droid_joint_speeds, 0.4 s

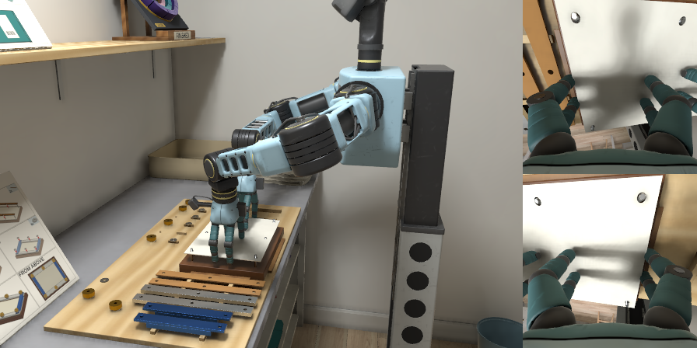R joints 68 4 -90 91 -112 80 -3, 367 113 887, 0 16 -99, 0 -99 -16, 90, tips 19 -54 131, 19 52 132, -19 52 132, -19 -54 131. L joints 80 81 -103 124 -97 66 -47, 361 281 888, 0 -17 -99, 0 -99 17, 91, tips 19 54 131, 19 -53 131, -19 -53 132, -19 55 131. Torso joints 735. Base. Camera 41 1343 1403, 21 -93 -29, -98 -22 0

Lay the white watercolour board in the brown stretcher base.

[-0.03, -0.01, -0.03, -0.04, -0.02, -0.03, -0.01, 0.33, 0.000, 0.000, 0.000, 0.000, 0.000, 0.000, 0.000, 0.002, 0.000, 0.000, 0.000, 0.000, -0.04, -0.02, -0.02, -0.03, -0.03, -0.05, 0.00, 0.32, 0.000, 0.000, 0.000, 0.000, -0.003, -0.001, 0.000, -0.003, -0.002, 0.000, 0.000, 0.000, 0.000, 0.000, 0.000, 0.000]
